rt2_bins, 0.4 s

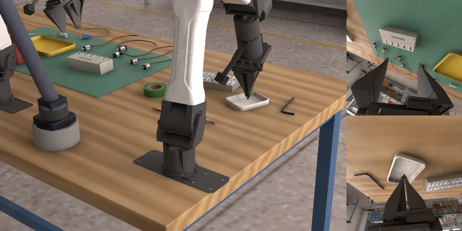R 412 -232 851, 35 7 -94, -20 98 0, 5. L 351 343 938, 35 -32 -88, 7 95 -31, 75. Camera -702 -936 1398, 69 59 -42, 64 -77 -3

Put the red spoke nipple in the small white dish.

0 128 128 121 128 128 128 194 128 128 128 128 128 128 0
